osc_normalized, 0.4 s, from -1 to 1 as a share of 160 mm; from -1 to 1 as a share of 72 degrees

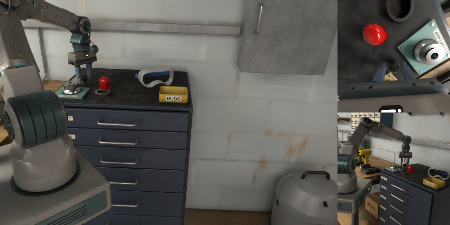R 395 456 30, 0 0 -100, -97 -23 0, 42. Base. Camera -101 -628 425, 61 67 -43, 75 -66 3

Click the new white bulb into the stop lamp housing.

[-0.001, 0.002, 0.121, 0.000, 0.000, 0.000, 0.23, 0.000, 0.000, 0.000]
